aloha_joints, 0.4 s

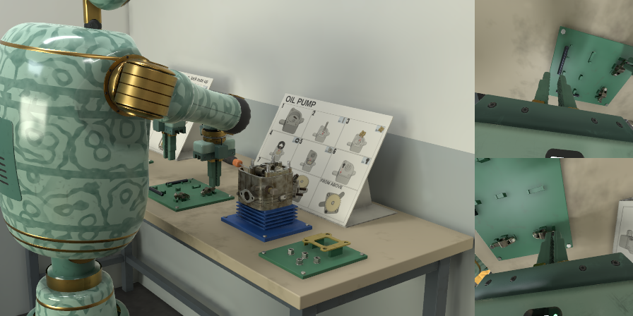R joints 79 -15 -89 53 -139 100 128, 474 126 44, 0 1 -100, 100 0 0, 4. L joints 82 61 -87 116 109 -101 87, 424 287 94, -1 1 -100, 1 -100 -1, 15. Torso joints 312. Base. Camera -551 -1404 606, 57 78 -26, 81 -58 1
[1.429, 1.073, -1.523, 2.026, 1.903, -1.763, 1.514, 0.14, 1.372, -0.263, -1.556, 0.931, -2.434, 1.748, 2.243, 0.03, 0.312, 0.000, 0.000, 0.000]

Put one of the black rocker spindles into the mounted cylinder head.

[1.417, 1.048, -1.530, 2.022, 1.883, -1.754, 1.532, 0.14, 1.398, -0.252, -1.551, 0.960, -2.425, 1.774, 2.244, 0.03, 0.312, 0.000, 0.000, 0.000]
